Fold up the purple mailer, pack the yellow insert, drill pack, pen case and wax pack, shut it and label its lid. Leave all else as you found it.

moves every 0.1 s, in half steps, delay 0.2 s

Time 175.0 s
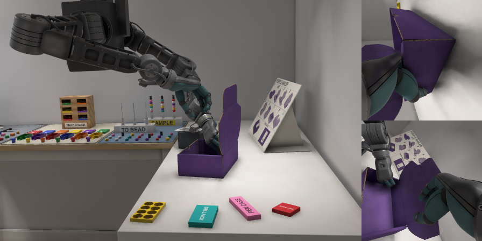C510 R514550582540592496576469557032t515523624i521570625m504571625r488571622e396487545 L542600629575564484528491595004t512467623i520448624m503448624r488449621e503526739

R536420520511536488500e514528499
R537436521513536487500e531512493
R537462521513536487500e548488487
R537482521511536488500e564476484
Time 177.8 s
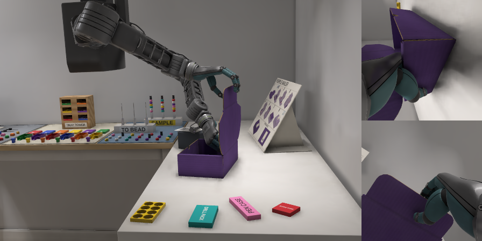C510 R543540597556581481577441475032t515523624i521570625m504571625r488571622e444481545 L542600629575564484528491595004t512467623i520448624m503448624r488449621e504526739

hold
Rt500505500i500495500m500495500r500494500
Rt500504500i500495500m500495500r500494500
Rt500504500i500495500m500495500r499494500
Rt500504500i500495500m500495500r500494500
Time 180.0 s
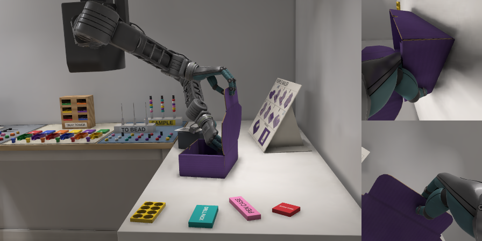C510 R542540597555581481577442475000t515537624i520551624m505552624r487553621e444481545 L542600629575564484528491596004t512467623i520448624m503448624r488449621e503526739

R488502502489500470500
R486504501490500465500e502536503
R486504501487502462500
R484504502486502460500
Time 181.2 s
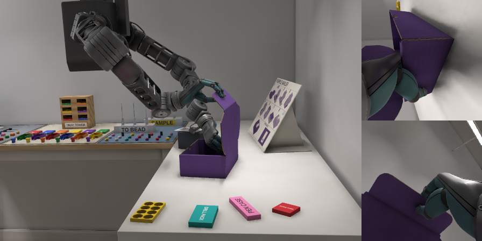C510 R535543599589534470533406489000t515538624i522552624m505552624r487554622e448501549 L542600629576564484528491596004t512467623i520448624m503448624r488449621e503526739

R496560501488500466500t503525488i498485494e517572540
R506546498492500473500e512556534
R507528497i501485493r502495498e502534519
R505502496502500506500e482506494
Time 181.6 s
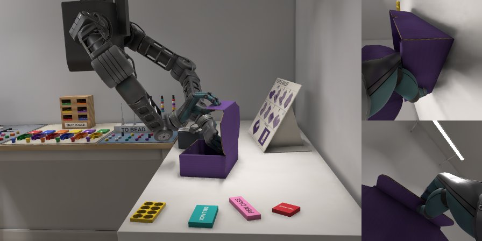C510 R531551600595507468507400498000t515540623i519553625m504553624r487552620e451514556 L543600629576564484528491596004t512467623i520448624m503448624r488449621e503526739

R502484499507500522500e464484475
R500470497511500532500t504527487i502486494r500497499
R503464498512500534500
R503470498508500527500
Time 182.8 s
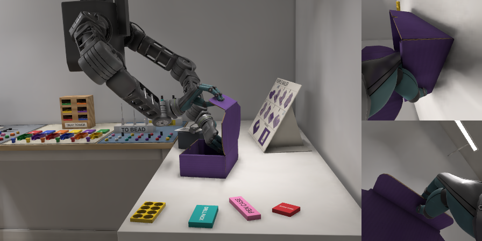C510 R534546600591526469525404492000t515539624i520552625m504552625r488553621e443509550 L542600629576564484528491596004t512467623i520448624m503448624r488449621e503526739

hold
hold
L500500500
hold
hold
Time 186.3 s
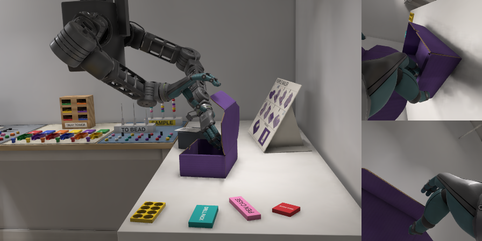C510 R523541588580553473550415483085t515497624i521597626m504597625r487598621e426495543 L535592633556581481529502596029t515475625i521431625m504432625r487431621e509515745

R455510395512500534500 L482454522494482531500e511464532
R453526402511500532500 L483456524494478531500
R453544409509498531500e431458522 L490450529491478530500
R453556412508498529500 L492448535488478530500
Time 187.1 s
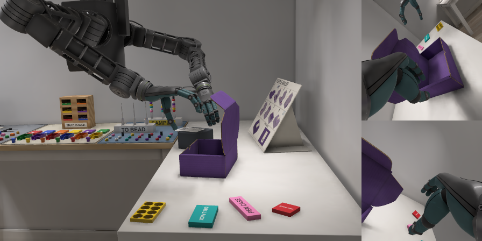C510 R503553551550585483581447475085t515497624i521597626m504597625r487598621e391470547 L528572645523595478499523597029t515475625i521431625m504432625r487431621e512503762

R453562412508498529500 L514428563477478519500
R451562413508498529500 L513434558478480517500
R453564415508498529500 L511448545483484514500
R453564415508498529500 L508464529489490509500
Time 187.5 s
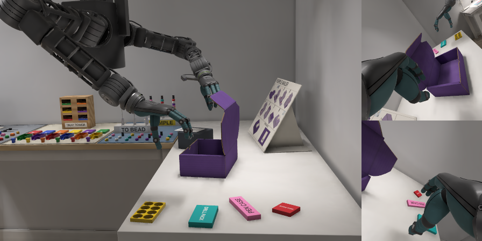C510 R493566534532594489590466474085t515497624i521597626m504597625r487598621e389468548 L530557657514593465481537591029t515475625i521431625m504432625r487431621e506501780

R454562414508498529500 L504484512
R455562415508498529500 L502494503497498500500
R460564427507498525500 L500500500
R465566441505500519500
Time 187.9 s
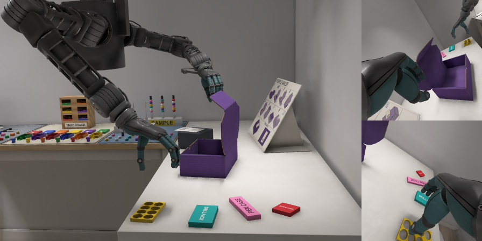C510 R483579517512599496596487474085t515497624i521597626m504597625r487598621e393471546 L531551662511591460473542587029t515475625i521431625m504432625r487431621e502500789

R477564462504500512500
R488562479501500507500
R497548493500500503500
R499532498
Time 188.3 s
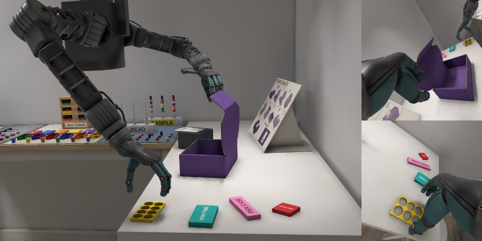C510 R477592507500600500597500474085t515497624i521597626m504597625r487598621e399479544 L531551662512591459473542586029t515475625i521431625m504432625r487431621e501500789

R500516500
hold
hold
hold
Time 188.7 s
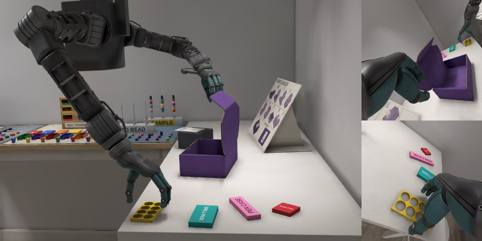C510 R477598506500600500597500474085t515497624i521597626m504597625r487598621e402483543 L531551662512591459473542586029t515475625i521431625m504432625r487431621e502500789

hold
hold
L500500497
R500498500 L499500496
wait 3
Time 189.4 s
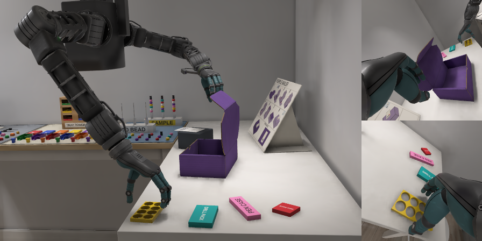C510 R477598506500600500597500474085t515497624i521597626m504597625r487598621e402483543 L531551662512591459473542586029t515475625i521431625m504432625r487431621e502501789

R502516499500498500500t500502500i500498500m500498500r500498500
R505532496500496500500t500506501m500499500
R506534498500496500500t500501500i500501500
R503524498i500499500
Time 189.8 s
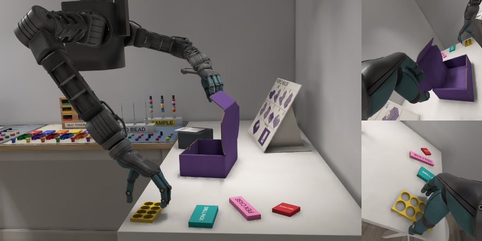C510 R477599506500600500597500474084t515497624i521596626m504596625r487597621e403484543 L531551661512591459473542586029t515475625i521431625m504432625r487431621e502501789

R498514497i500499500
Ri500499500
hold
hold
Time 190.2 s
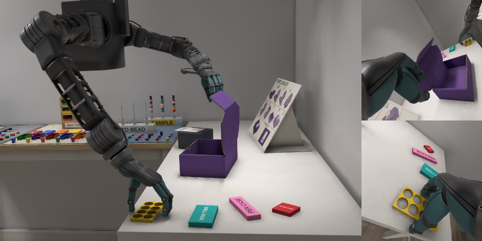C510 R478604505500600500597500476081t515499624i521595626m504595625r488596621e406487542 L531551661512591459473542586029t515475625i521431625m504432625r487431621e502501789

Rt500505500i500496500m500495500r500494500
hold
Rt500505500i500496500r500495500
Rt500505500i500496500m500495501r500495500
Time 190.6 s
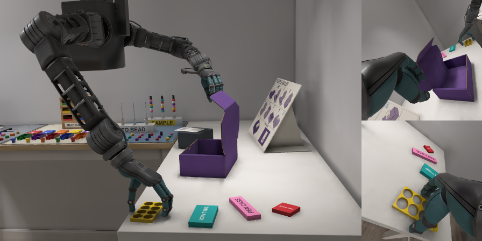C510 R478604505500600500597500476080t515500624i521594626m504595625r488594621e406487542 L531551662512591459473542586029t515475625i521431625m504432625r487431621e502501789

Rt500505500i500496500m500495501r500495500
Rt500505500i500496500m500495500r500495500
Rt500504500i500496500m500495500r500495500
Rt500504500i500496500m500495500r500495500
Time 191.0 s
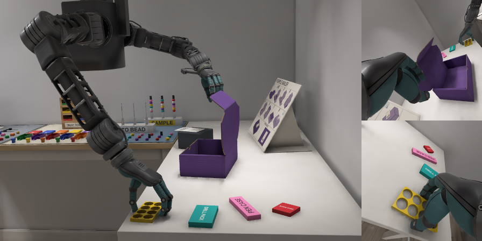C510 R478604505500600499597500476067t515507624i521588626m504590625r488586621e406487542 L531551661512591459473542586029t515475625i521431625m504432625r487431621e502501789

Rt500504500i500495500m500495500r500495500
Rt500504500i500495500m500495500r500495500
Rt500499500i500495500m500495500r500501500
Rm500495500r500501500
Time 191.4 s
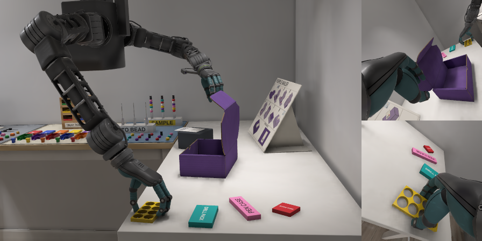C510 R478604505500600500597500476059t515511624i521584625m504585625r487581621e406487542 L531551661512591459473542586029t515475625i521431625m504432625r487431621e502501789

Ri500495500m500495500
Rm500501500
Ri500495500m500501500
Ri500495500
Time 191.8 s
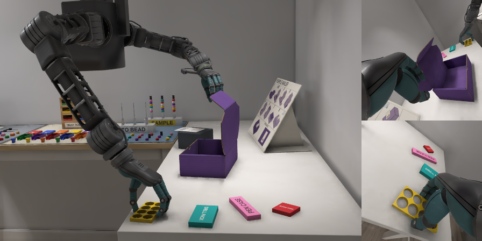C510 R478604505500600500597500476057t515509624i521582625m504580625r487581621e406487542 L531551661512591459473542586029t515475625i521431625m504432625r487431621e502501789

Rt500502500i500499500
Rt500508500i500497500m500498500r500499500
Rt501513499i500494499m500496499r500498500
Rt501515499i500491499m500495499
Rr500498500
Rt500514498i500489499m500494499r500498500
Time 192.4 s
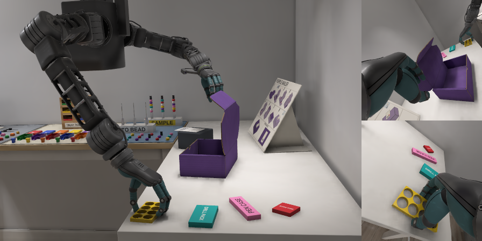C510 R478604505500600500597500476055t515511624i521582625m504581625r487581622e406487542 L531551661512591459473542586029t515475625i521431625m504432625r487431621e502501789

hold
Rr500498500
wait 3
Re507494497
hold
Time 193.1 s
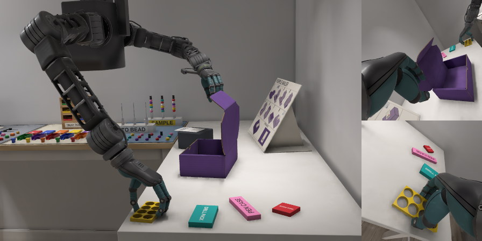C510 R478604505500600500597500476054t515511624i521581625m504581625r487580622e406487542 L531551661512591459473542586029t515475625i521431625m504432625r487431621e502501789

hold
Re506496498
R498502501
Re512492498 Le501500502
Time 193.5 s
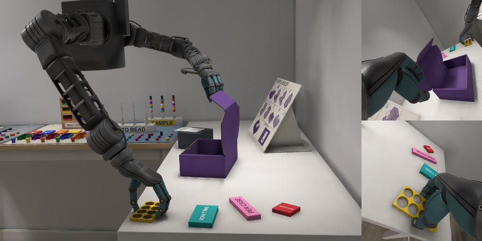C510 R478604505500600500597500476054t515511624i521581625m504580625r487580622e407487542 L531551661512591459473542586029t515475625i521431625m504432625r487431621e502501789

hold
hold
hold
Re509496498 Le501500502
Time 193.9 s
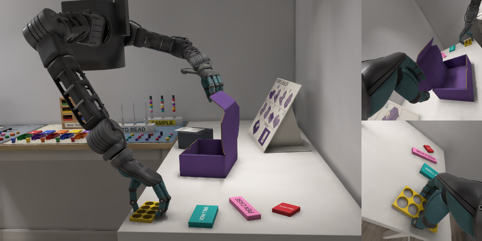C510 R478604505500600500597500476054t515511624i521580625m504580625r487580622e409486542 L531551661512591459473542586029t515475625i521431625m504432625r487431621e502501789

hold
hold
hold
R498492501e502490499 Le501500502
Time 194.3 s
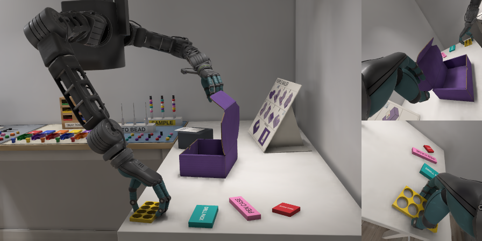C510 R478604505500600500597500476054t515511624i521580625m504580625r487580622e410485542 L531551661512591459473542586029t515475625i521431625m504432625r487431621e502501789

R500478500e494480499 Le501500502
R502460506
R508444517
R520440538
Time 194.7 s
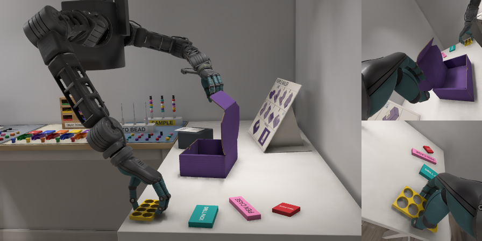C510 R477602505499600500597501476054t515511624i521580625m504580625r487580622e409484542 L531551662512591459473542586029t515475625i521431625m504432625r487431621e502501789

R531450565
R542458587
R547462598500502500500
R550464601
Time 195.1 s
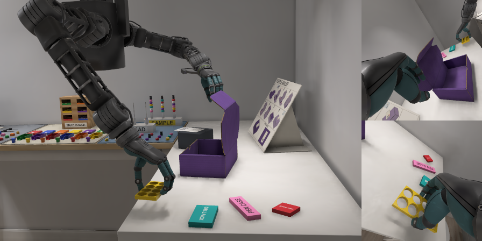C510 R482591515499600500597500476054t515511624i521580625m504580625r487580622e406474542 L531551662512591459473542586029t515475625i521431625m504432625r487431621e502501789

R550464604
R550462604
R550464604500502500500
R550470604
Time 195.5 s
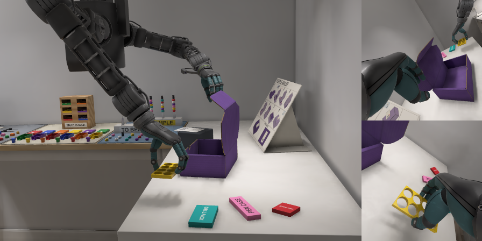C510 R491584535499600499597500475054t515511624i521580625m504580625r487580622e412465543 L531551662512591459473542586029t515475625i521431625m504432625r487431621e502501789

R549480607
R551492608502500499500t499515499i500491499r500498500
R552500610
R551506608502502499500
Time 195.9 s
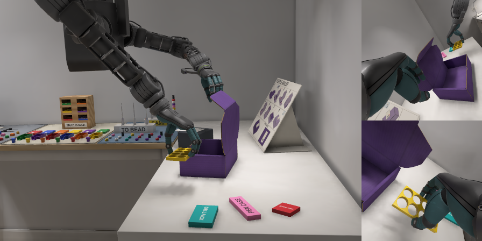C510 R500578553499600499596500474054t515511624i521580625m504580625r487580622e417463543 L531551662512591459473542586029t515475625i521431625m504432625r487431621e502501789

R549508607e473688508
R549510607500502500500e485702530
R552508610
R548512605
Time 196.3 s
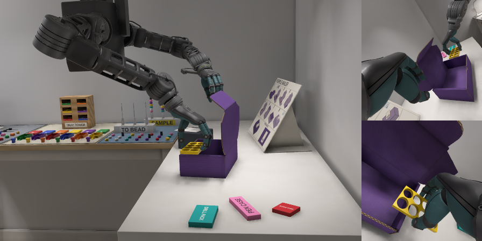C510 R511579577500600500596500472054t514511624i521580625m504580625r487580622e414490542 L531551661512591459473542586029t515475625i521431625m504432625r487431621e502501789

R541522590500502500500t501516499
R526538561
R515554534
R506566513
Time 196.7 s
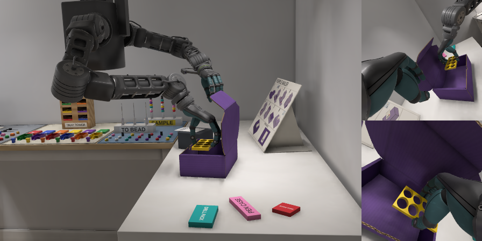C510 R520582596499600500596500471054t514511624i521580625m504580625r487580622e419522552 L531551662512591459473542586029t515475625i521431625m504432625r487431621e502501789

R501572504
R500568500
R497562500
R499546498
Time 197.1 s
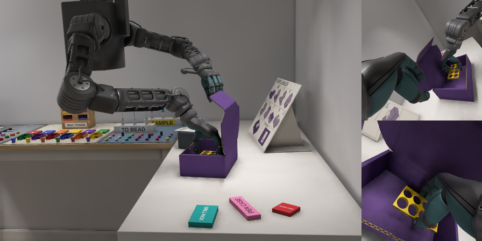C510 R522595599499600500596501471054t514511624i521580625m504580625r487580622e421531559 L531551662512591459473542586029t515475625i521431625m504432625r487431621e502501789

R499532498
R502518499
R497514500t502516499i499492500m500496500
hold
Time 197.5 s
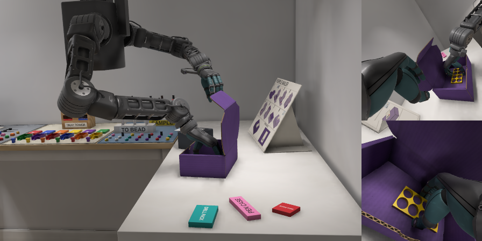C510 R522603599500600500596500471054t514510625i521579625m504579625r487579622e420535561 L531551661512591459473542586029t515475625i521431625m504432625r487431621e502501789

hold
R498500501500500500500
hold
R501502502
hold
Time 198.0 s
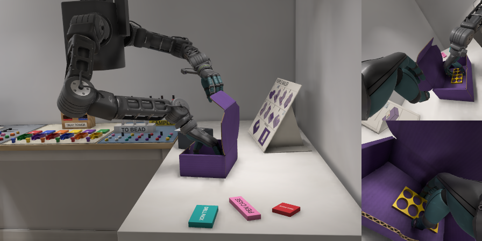C510 R522603599501600500596499471054t515510625i520579625m504579625r487579622e420535561 L531551661512591459473542586029t515475625i521431625m504432625r487431621e502501789

hold
hold
R500500500500500500500
hold
hold
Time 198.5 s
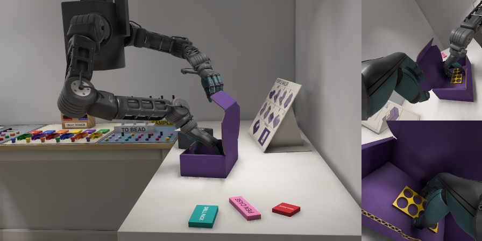C510 R522603599501600500596499471054t515510625i520580626m504579625r487579622e420535562 L531551662512591459473542586029t515475625i521431625m504432625r487431621e502501789

hold
Rt500515498i500492499r500498499
Rt500507500i500497500m500499500r500499500
Rt500499500i500501500m500501500r500501500
Rt500497500i500503500m500503500r500503500
Rt500496500i500504500m500505500r500505500
Rt500488500i500514500m500515500r500515500
Ri500514500m500517500r500515500
Rm500515499
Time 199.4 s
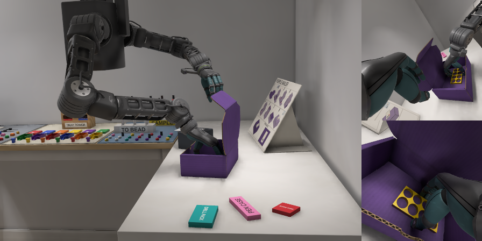C510 R522603599501600500596499471060t516507625i520583626m504582625r487582622e420535562 L531551662512591459473542586029t515475625i521431625m504432625r487431621e502501789

Rt500499500m500508499
Ri501500500m500499500
hold
R501500502500500503500m500496501e494514512
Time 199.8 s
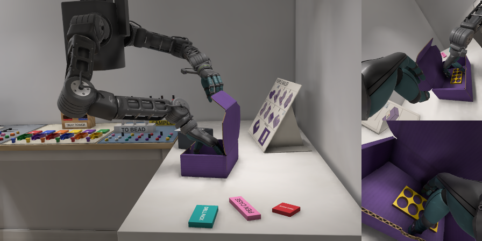C510 R522603599501600500596499471087t515497625i520597626m504601625r487596622e420535562 L531551662512591459473542586029t515475625i521431625m504432625r487431621e502501789

Rm500498500e484530528
Re474542541
Re471544547
Re471544554
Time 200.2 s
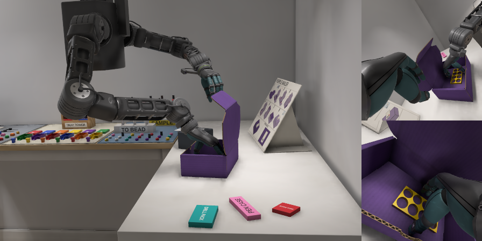C510 R522602599500600500596500471084t515497625i521596626m504597626r487597622e419538564 L531551661512591459473542586029t515475625i521431625m504432625r487431621e502501789

Re472542558
R500500503e476542563
Re478542566
R498504501e483530552
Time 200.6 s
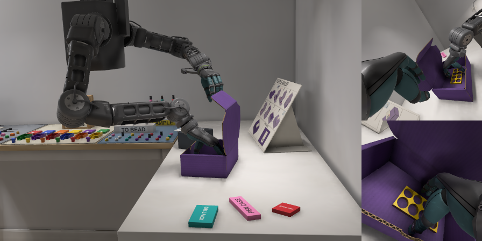C510 R522602599500600500596500471084t515497625i521596626m504597625r487597622e413546574 L531551662512591459473542586029t515475625i521431625m504432625r487431621e502500789

R496506498e488514527
R495494497
R496472498
R499440498
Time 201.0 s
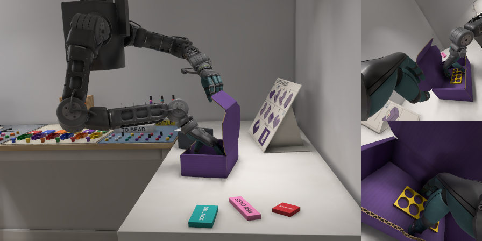C510 R522603599500600500596500471084t515497625i521596626m504597625r487597622e410552584 L531551662512591459473542586029t515475625i521431625m504432625r487431621e502500789

R503416500
R499410493
R494416479
R481432457
